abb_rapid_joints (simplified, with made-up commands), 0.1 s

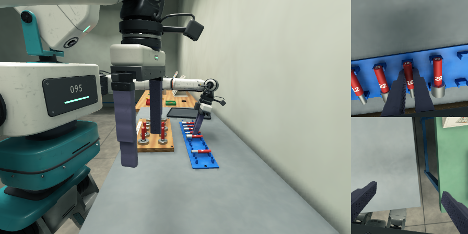R joints 120 37 -91 98 116 -103 64, 420 -160 225, 0 0 -100, 0 -100 0, 128. L joints 86 54 -84 68 -86 106 30, 474 413 25, -27 -7 -96, 26 -97 -1, 14. Torso joints 333. Base. Camera 534 -454 367, -18 94 -29, 98 19 2
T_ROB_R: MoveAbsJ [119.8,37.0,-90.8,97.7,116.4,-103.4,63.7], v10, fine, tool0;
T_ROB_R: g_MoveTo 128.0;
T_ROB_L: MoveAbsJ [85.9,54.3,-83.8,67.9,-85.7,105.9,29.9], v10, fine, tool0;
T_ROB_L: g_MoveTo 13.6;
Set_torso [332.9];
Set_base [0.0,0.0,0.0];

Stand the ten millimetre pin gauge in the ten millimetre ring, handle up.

T_ROB_L: MoveAbsJ [87.7,55.1,-82.8,69.1,-85.3,107.6,29.9], v100, fine, tool0;
T_ROB_L: g_MoveTo 7.8;
